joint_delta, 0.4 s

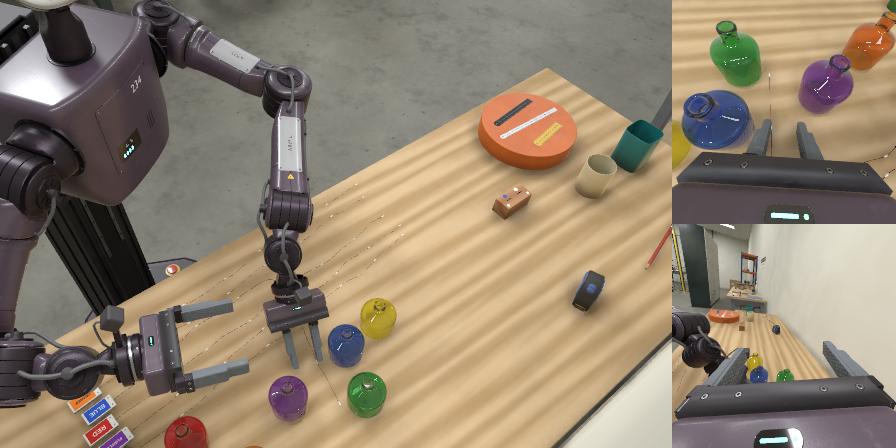R joints -6 42 48 120 -66 14 -134, 494 -348 287, 81 58 -7, 58 -77 26, 110. L joints 78 -1 -93 71 -40 -20 -84, 560 -231 21, 41 -54 -74, -80 -60 0, 36. Torso joints 682. Camera 734 -666 1023, -17 59 -79, 95 31 2

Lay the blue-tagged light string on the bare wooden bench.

L513514512529482493514503
